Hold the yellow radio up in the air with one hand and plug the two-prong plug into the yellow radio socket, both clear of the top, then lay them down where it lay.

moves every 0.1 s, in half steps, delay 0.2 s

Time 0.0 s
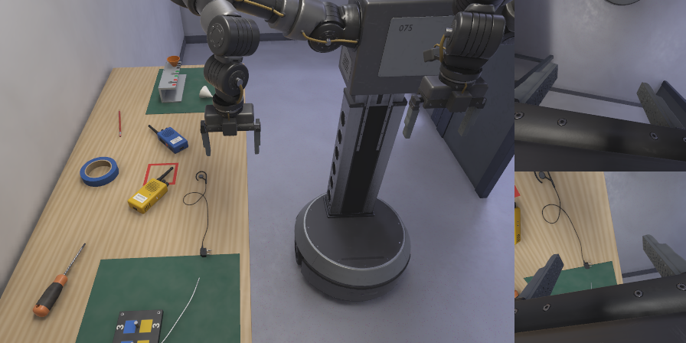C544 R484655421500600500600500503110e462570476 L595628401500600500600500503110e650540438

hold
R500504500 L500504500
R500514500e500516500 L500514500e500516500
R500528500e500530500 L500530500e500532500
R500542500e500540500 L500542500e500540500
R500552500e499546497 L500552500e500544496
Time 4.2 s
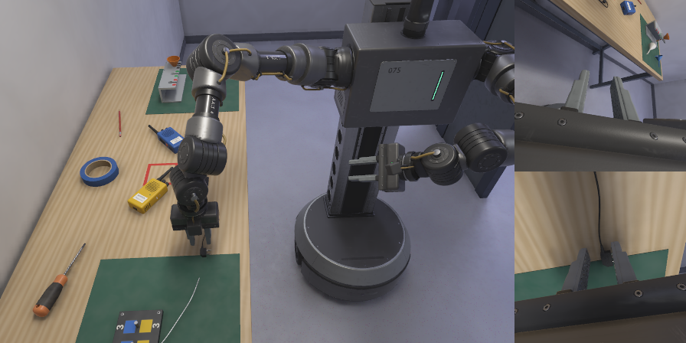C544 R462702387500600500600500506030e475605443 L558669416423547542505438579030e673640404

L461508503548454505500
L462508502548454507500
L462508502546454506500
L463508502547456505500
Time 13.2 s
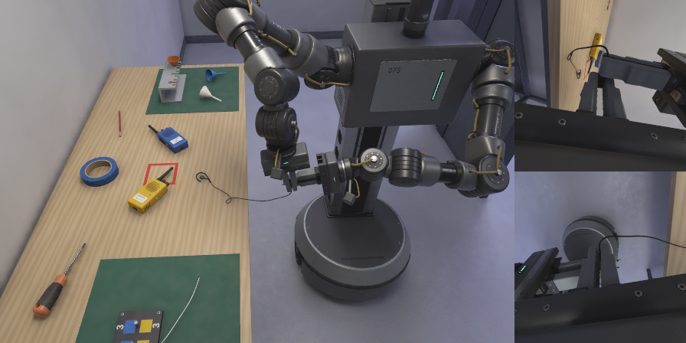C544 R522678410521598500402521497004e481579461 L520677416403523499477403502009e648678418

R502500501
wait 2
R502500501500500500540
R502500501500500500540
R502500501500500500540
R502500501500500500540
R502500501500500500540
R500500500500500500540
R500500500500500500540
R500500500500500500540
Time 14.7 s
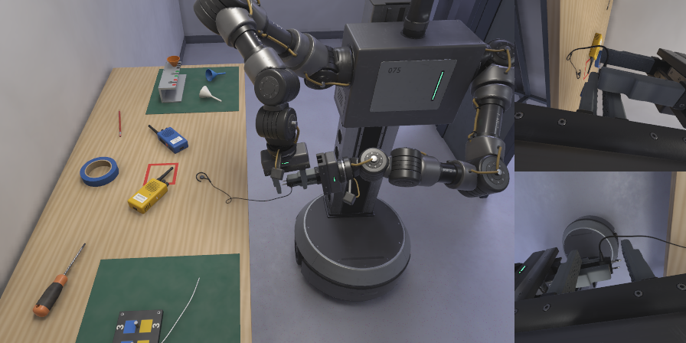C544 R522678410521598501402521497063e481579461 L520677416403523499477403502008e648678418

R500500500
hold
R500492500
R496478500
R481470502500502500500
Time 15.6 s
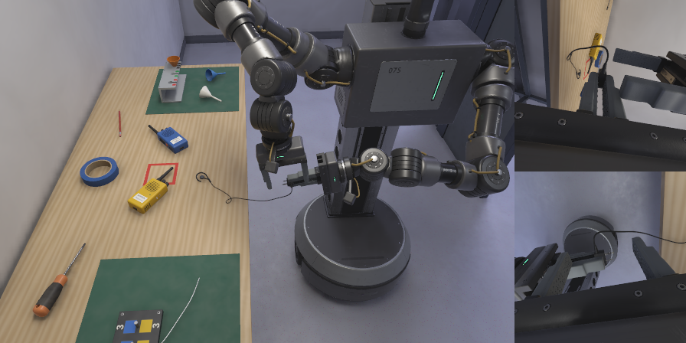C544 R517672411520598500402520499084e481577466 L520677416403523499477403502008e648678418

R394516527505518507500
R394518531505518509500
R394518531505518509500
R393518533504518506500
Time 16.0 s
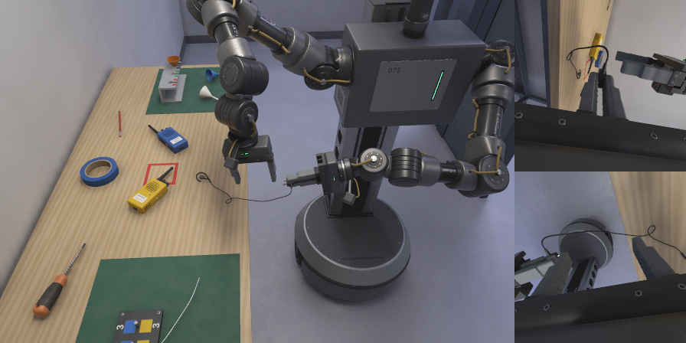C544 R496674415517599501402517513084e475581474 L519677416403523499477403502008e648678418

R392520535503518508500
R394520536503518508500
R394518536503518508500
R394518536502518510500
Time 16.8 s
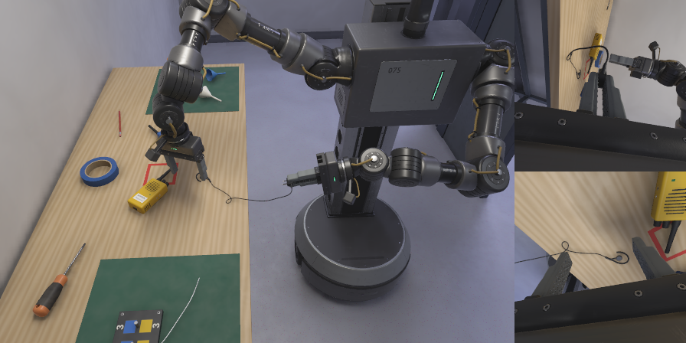C544 R449682429508600501408507539084e467589483 L520677416403523499477403502008e648678418

R410524535499516511500
R432528525498510508500
R463532513500506504500
R487526505
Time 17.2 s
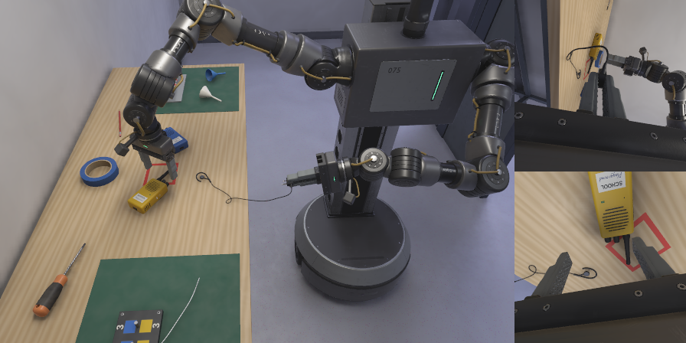C544 R428687437502600500414502551084e464594484 L520677416403523499477403502008e648678418

hold
hold
hold
hold
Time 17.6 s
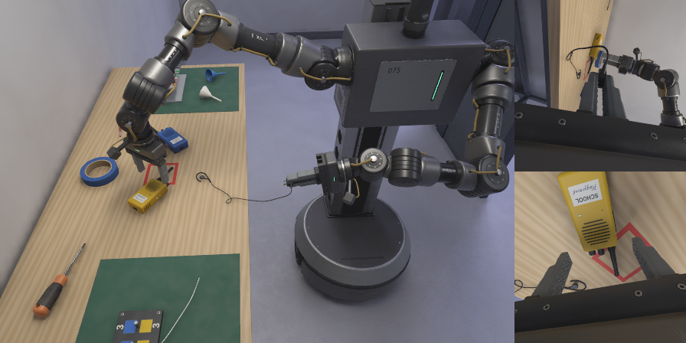C544 R423692439501600501415500553084e462598483 L519677416403523499477403502008e648678418

R501520498
R503540499
R503552499499498502500
R503556499 L500500500
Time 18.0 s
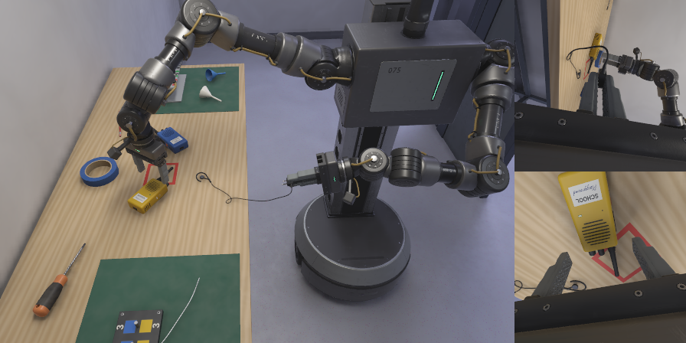C544 R423693439500600500415500553084e462599483 L520677416403523499477403502008e648678418

R503542499
R502526501
R502510501
hold
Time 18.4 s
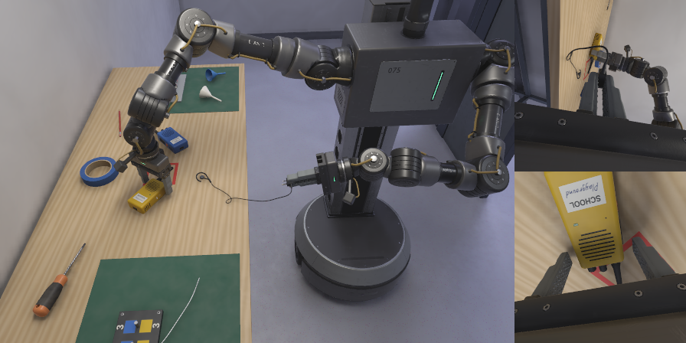C544 R423704438500600500415500552084e459605483 L519677416403523499477403502008e648678418

hold
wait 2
R500500500500500500460
R500500500500500500460
R500498500500500500460
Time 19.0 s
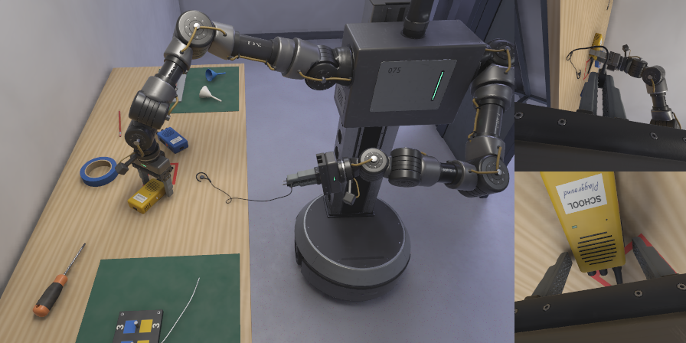C544 R424706439499600500415500552084e459606483 L520677416403523499477403502008e648678418

R500498500500500500460
R500498500500500500490
R502498501500500500490
R502498501500500500490
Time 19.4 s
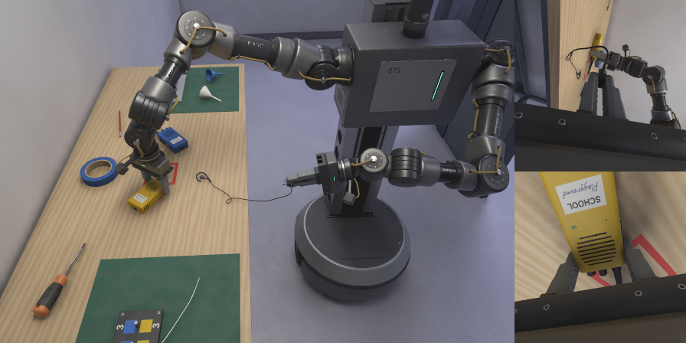C544 R423706439500600500415500552058e459606483 L520677416403523499477403502008e648678418

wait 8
R503480499
R505464498
R518454495499496497500
R537454493500492496500
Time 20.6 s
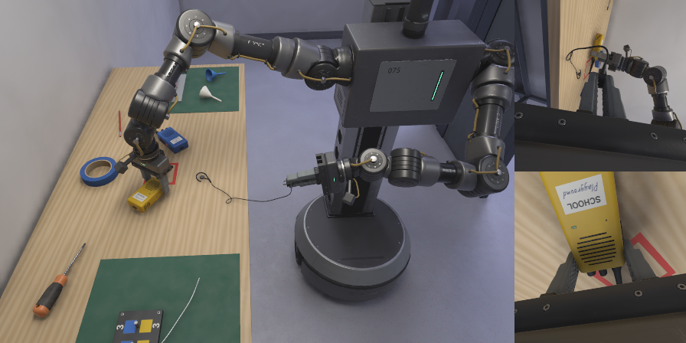C544 R424703438500600500415500552058e459605483 L519677416403523499477403502008e648678418

R565462485501488494500
R591474477500482491500
R601482475500480491500
R605482475498478490500
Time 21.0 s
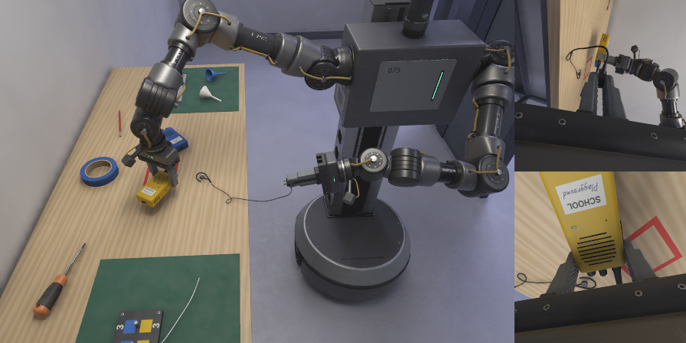C544 R434695436503600501411503546058e462598484 L519677416403523499477403502008e648678418

R604482477498478490500
R604480477498478490500
R606480478496478489500
R606482478496478489500
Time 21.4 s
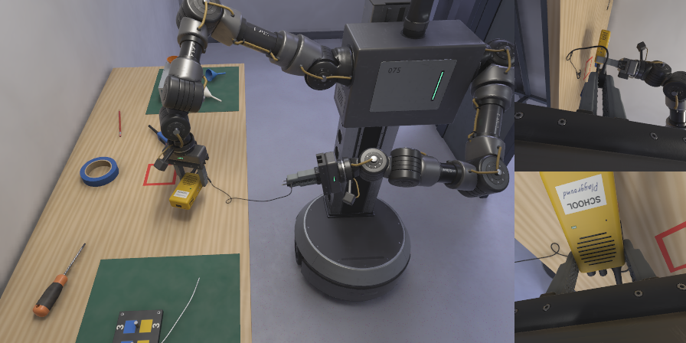C544 R457691431510600501405509531058e464594485 L519677416403523499477403502008e648678418

R605482479494480490500
R607482480494480490500
R607480480492478489500
R602480482492480489500
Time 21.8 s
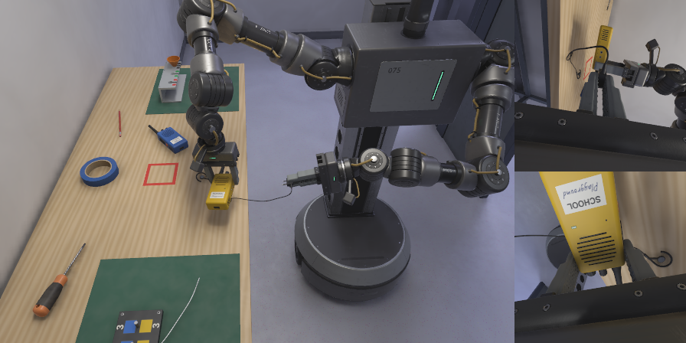C544 R480688427516599500402516515058e466591484 L520677416403523499477403502008e648678418

R589482485495484491500
R573486491496490494500
R554488495
R536490499
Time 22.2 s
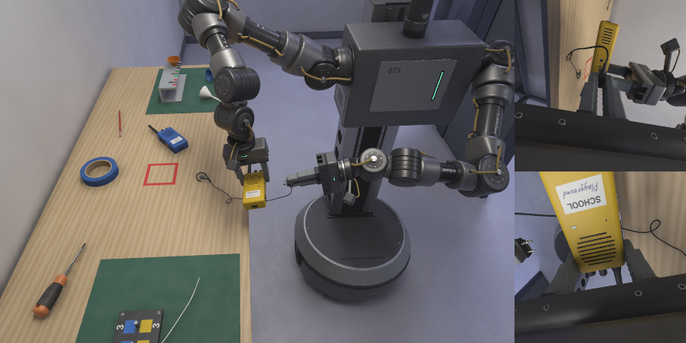C544 R500684424522598499402522501058e467590480 L520677416403523499477403502008e648678418

R517496502
hold
R501498498
hold
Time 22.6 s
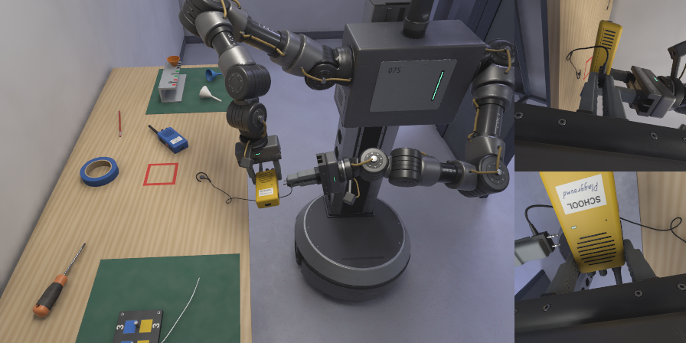C544 R506683423523597498403523500058e468588478 L520677416403523499477403502008e648678418

hold
hold
L495500502
L490502502
L490502502
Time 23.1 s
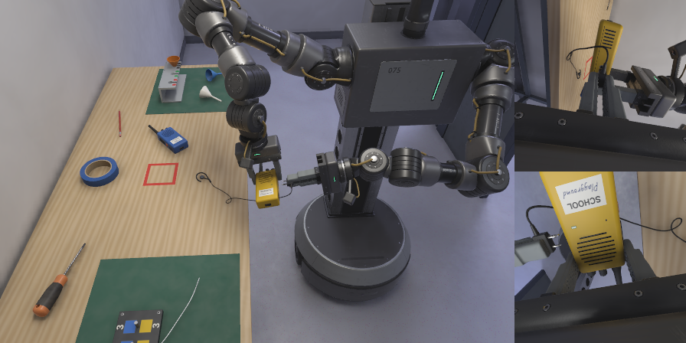C544 R506683423523597498403523500058e468588478 L520677416403523499477403502008e648678418

L495500502
L495500502
L493502501
L491502500499500502500
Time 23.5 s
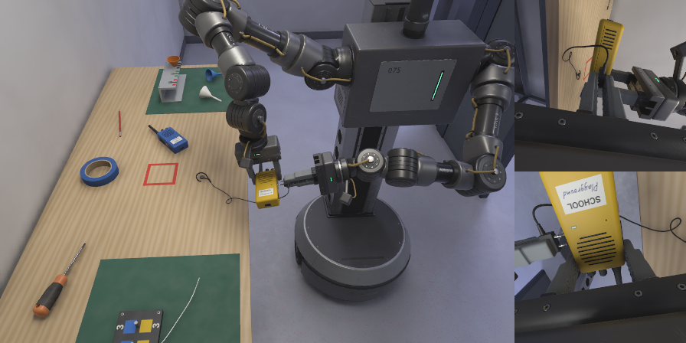C544 R506683423523597498403523500058e468588478 L518677416403523499477403502008e646678418

L489502499
L488502501
L487502500502500501500
L487504500502502501500
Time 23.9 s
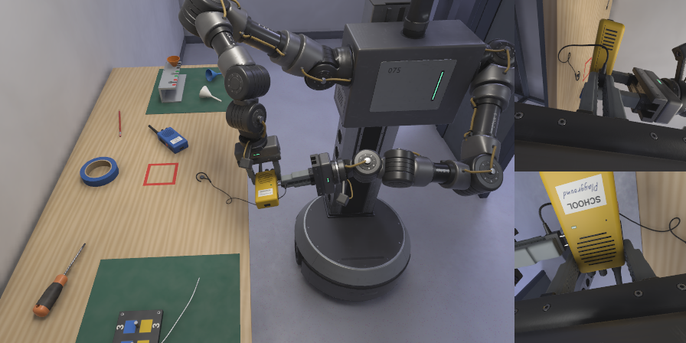C544 R506683423523597498403523500058e468588478 L515678416403523499477403502008e645678419

L485504499
R506498501499496497500 L484504501500502500500
L482504500
L479504501501502503500
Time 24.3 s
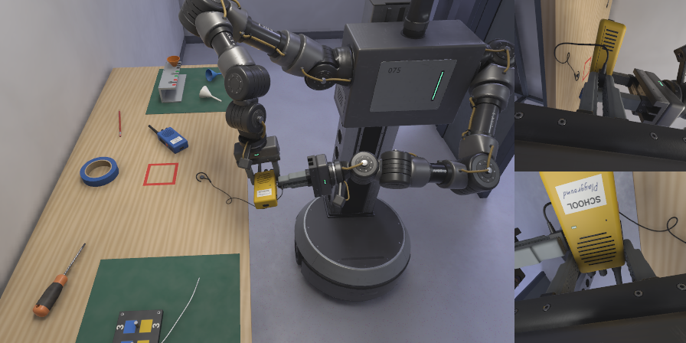C544 R505683423522598498402522502058e469588478 L514679416402522500478403502008e643678420

L481504502
L479504501
L478504500
R517494502
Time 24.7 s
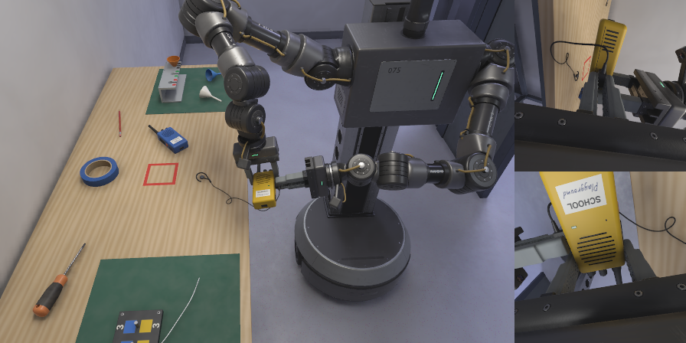C544 R505683423521598498402521503058e469588478 L512679416402521501479402502008e641678421

L481502502500500500500
hold
hold
L491502505500498500500
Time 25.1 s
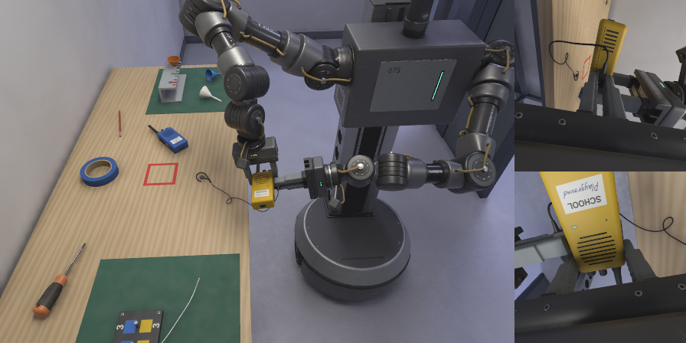C544 R504683423520598498402521503058e469588478 L511679416402521502479402502008e640677421

L498500504499496497500
L505498503499496497500
L508496502499498497500
L508496502499498497500
L508496502
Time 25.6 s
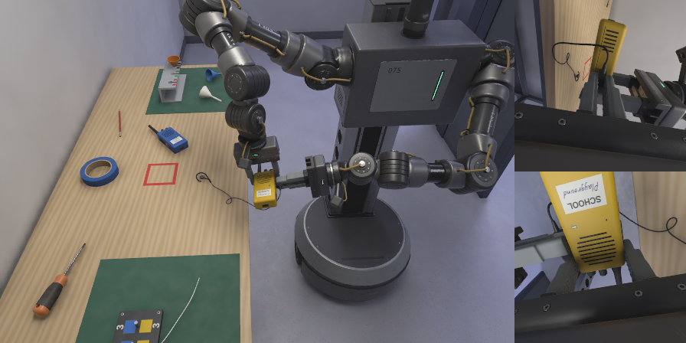C544 R505683423522598498402522501058e469588478 L513679416403522500478403502008e642677420

L506498501
hold
hold
L503498499500500500522
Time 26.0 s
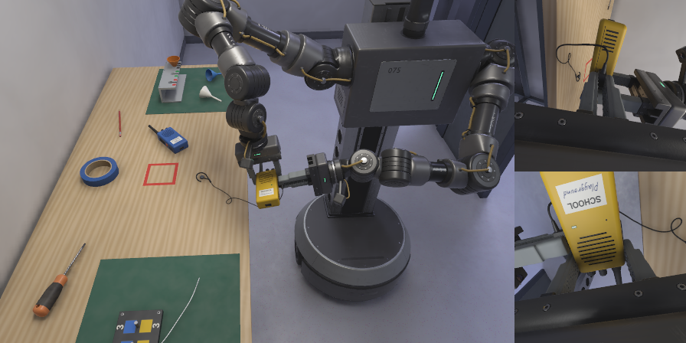C544 R507683423523597498403523499058e468588478 L514678417403524499476403502008e643677420

hold
hold
hold
hold
L501500503
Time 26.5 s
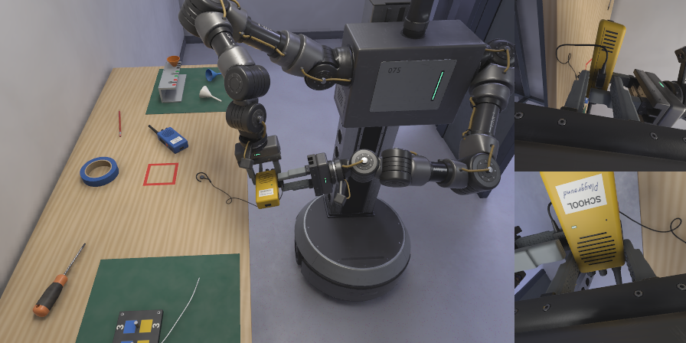C544 R506683423523597498403523499058e468588478 L514678416403524499476403502030e643677420

L508498502
L518496500
R486500502499502502500 L536492499
R460506505503508504500 L553486501
R430512511505514507500 L568482502
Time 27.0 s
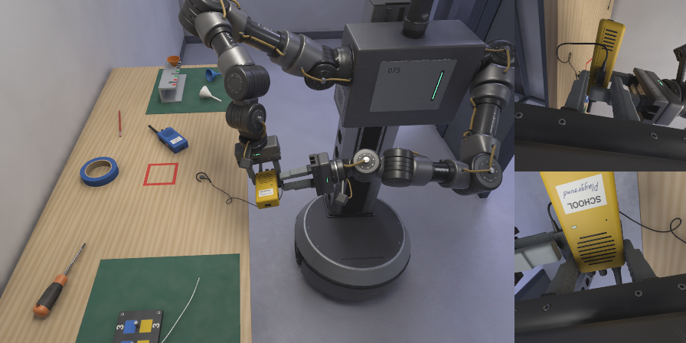C544 R506683423523597498403523499058e468588478 L516678416403524499476403502030e644677419

R408516516506518510500 L575480501
R397518517506520510500 L572482499
R391518519505520509500 L560486500
R393520520505520509500 L539490501
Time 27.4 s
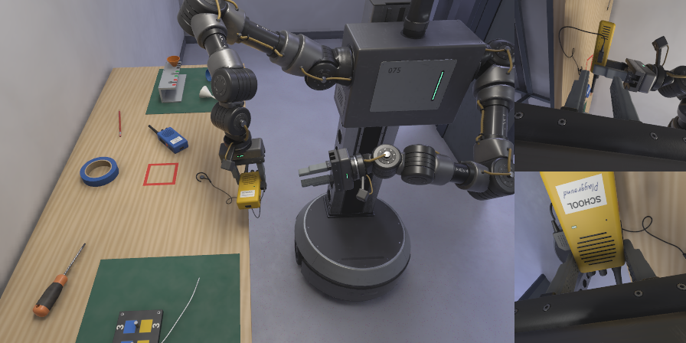C544 R493685425519598500402519509058e466591482 L530674417403524498476403502030e657679416

R392520521504520511500e497504507 L517494502
R390518521504520511500
R392516521502520510500 L500500500
R394518522502520510500
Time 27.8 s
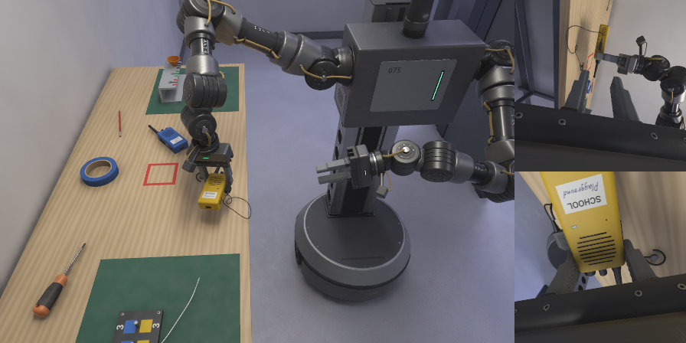C544 R469690429514599501404513525058e464593485 L539672417403524499476403502030e665679414

R393516524501520512500
R393516524501520512500
R393516524499520511500
R406522521499518511500
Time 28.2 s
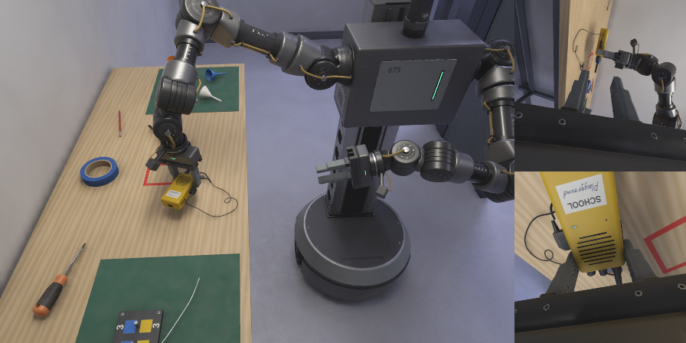C544 R446694434507600501408506539058e463596486 L539672417403524499476403502030e665679414

R427528518497514510500
R455532511499508506500
R480532504498504504500
R496526500
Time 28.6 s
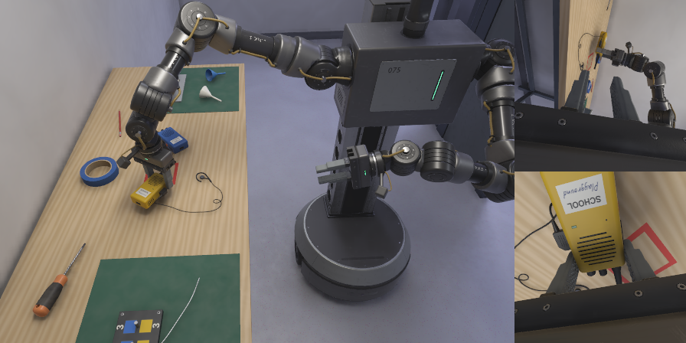C544 R426699438501600500414501551058e460602484 L538672417403524499476403502030e665679414

R503516499
R502508501
hold
hold
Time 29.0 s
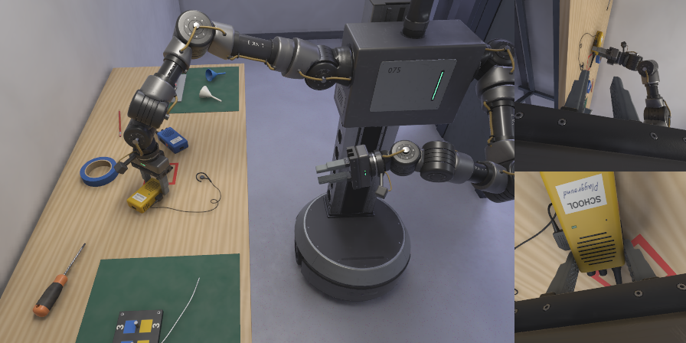C544 R423705438500600499415500552058e459606484 L538672417403524499476403502030e665679414

hold
R500500500500500500510
hold
hold
hold
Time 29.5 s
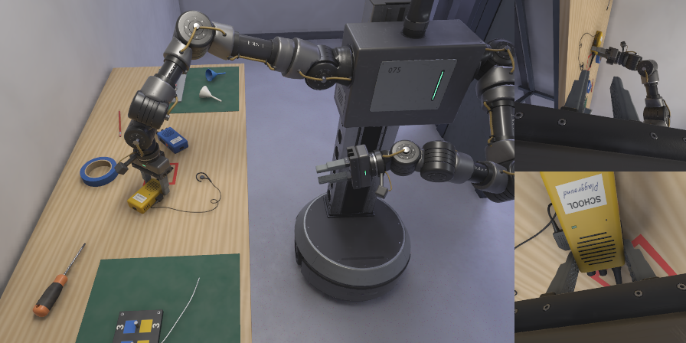C544 R423706439500600500415500552063e459607483 L539672417403524499476403502030e665679414

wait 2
R500492500
R500478500
R502460501
R503448499
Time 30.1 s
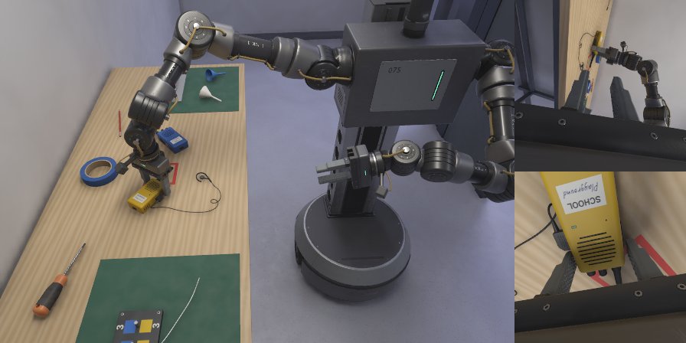C544 R423705439500600499415500552068e459606484 L538672417403524499476403502030e665679414

R503434499
R500422500
R499422502
R500430500
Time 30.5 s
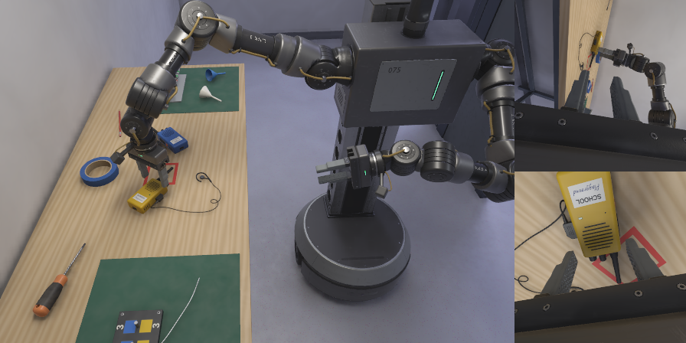C544 R423694438499600499415500552068e461599484 L539672417403524499476403502030e665679414

R502452501
R500480500
R500496500
hold
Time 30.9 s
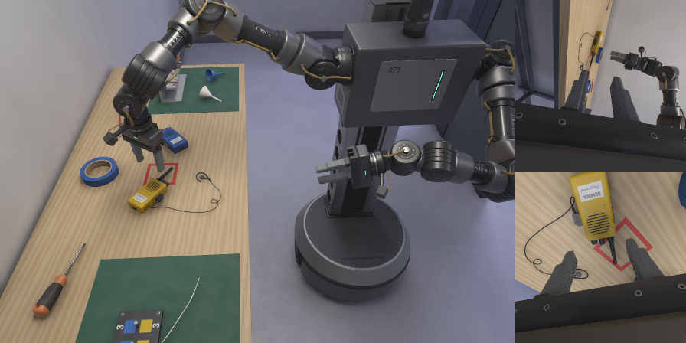C544 R424680439499600499415500552068e466591484 L539672417403524499476403502030e665679414

hold
hold
hold
hold
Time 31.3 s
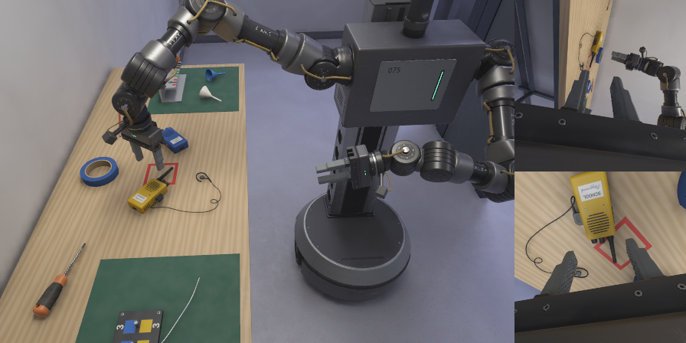C544 R423679439500600499415500552068e466590484 L538672417403524499476403502030e665679414

hold
hold
hold
hold
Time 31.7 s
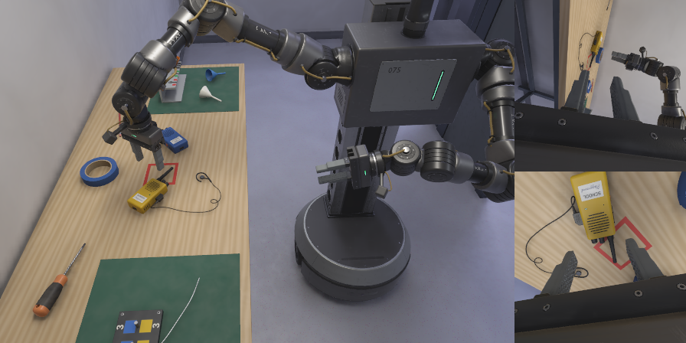C544 R423679439500600499415500552068e466590484 L538672417403524499476403502030e665679414

hold
hold
hold
hold
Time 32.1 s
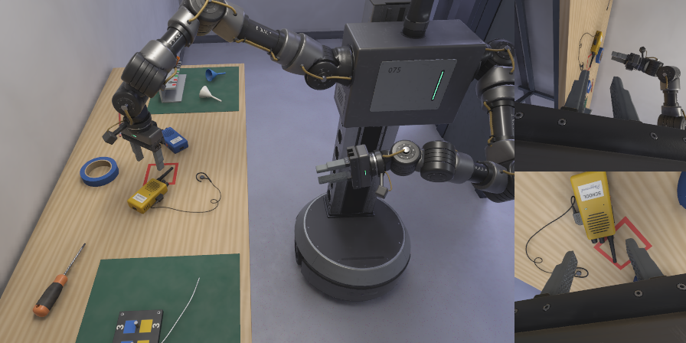C544 R423679439499600499415500552068e466590484 L539672417403524499476403502030e665679414

done
